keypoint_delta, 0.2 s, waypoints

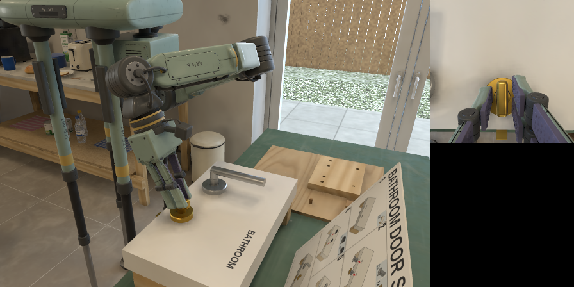R -73 366 540, 34 93 -17, -46 1 -89, 23. Base. Camera 529, 0 42 91, 100 1 0

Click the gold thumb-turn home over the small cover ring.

R500485500512500525487500477 B500500500
